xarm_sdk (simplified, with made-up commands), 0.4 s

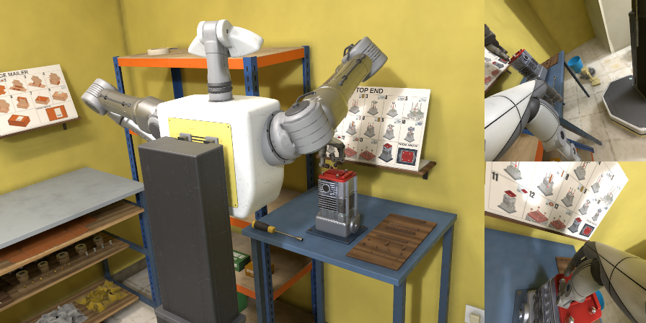R 616 -9 241, -1 0 -100, 78 -62 0, 5, tips 17 35 122, 18 67 123, 6 47 80, -11 44 71. L 311 360 116, 0 0 -100, -30 95 0, 74, tips 9 10 133, 16 -112 134, 6 -47 81, -11 -43 72. Base. Camera -827 -788 817, 73 61 -31, 62 -78 -8
right.set_servo_cartesian([615.7, -9.4, 241.2, -179.8, 0.4, 51.5])
right.set_gripper_position(44)
right.move_thumb(17.2, 35.4, 122.3)
right.move_index(18.3, 66.9, 123.3)
right.move_middle(6.4, 46.9, 79.7)
right.move_ring(-10.7, 43.6, 70.9)
left.set_servo_cartesian([311.2, 359.6, 116.4, 179.9, 0.1, -162.5])
left.set_gripper_position(604)
left.move_thumb(8.7, 10.2, 133.0)
left.move_index(16.4, -112.5, 134.2)
left.move_middle(6.2, -46.8, 80.7)
left.move_ring(-10.7, -43.4, 71.9)
base.move(0.0, 0.0, 0.0)

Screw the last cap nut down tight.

right.set_servo_cartesian([616.6, -10.6, 241.0, -179.6, 0.0, 95.4])
right.set_gripper_position(9)
right.move_thumb(17.7, 39.4, 122.3)
right.move_index(18.8, 63.4, 123.3)
right.move_middle(6.2, 47.1, 79.9)
right.move_ring(-10.7, 43.8, 70.6)
left.set_servo_cartesian([311.3, 359.4, 116.7, 179.8, 0.1, -162.5])
left.set_gripper_position(606)
left.move_thumb(8.8, 10.4, 133.3)
left.move_index(16.6, -112.6, 134.2)
left.move_ring(-10.7, -43.4, 71.8)
